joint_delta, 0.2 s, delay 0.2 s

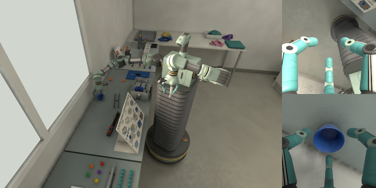R joints 61 74 -82 57 -109 79 106, 397 -683 55, 2 -3 -100, 84 54 0, 84, tips 0 -50 146, 43 25 146, -43 25 147. L joints 122 25 -89 94 -105 127 -62, 441 93 466, 0 0 -100, 0 -100 0, 54, tips 0 35 146, 30 -17 146, -30 -17 146. Torso joints 445. Base. Camera 1271 402 1143, -65 -43 -63, -56 83 2

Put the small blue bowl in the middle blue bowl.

R495497501494504494499483t500512500i490494500m510494500 Lt500500500i500500500m500500500 B500500500
